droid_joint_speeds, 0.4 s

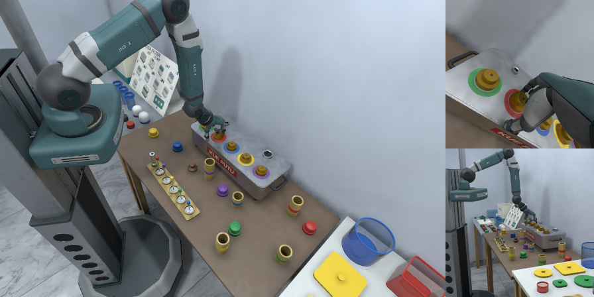R joints -25 57 120 -34 0, 486 211 141, 0 0 -100, 91 42 0, 46, tips 15 8 124, 14 94 124, 7 44 74. Torso joints 823. Camera 330 -589 900, 17 68 -72, 98 -18 6

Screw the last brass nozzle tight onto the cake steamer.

[0.00, 0.00, 0.00, 0.00, 0.00, 0.69, 0.000, 0.000, 0.000, 0.003, -0.019, 0.001, 0.000, 0.000, 0.000, 0.000]
